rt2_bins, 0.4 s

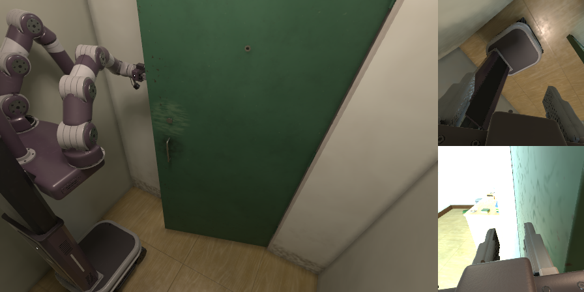R 550 -184 1328, 25 -97 -8, -96 -25 8, 36. L 321 197 1092, -22 -2 -97, 68 -72 -15, 94. Camera -316 -866 1850, 70 26 -66, 42 -90 9

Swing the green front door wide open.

0 128 126 127 128 128 128 158 128 128 128 128 128 128 0
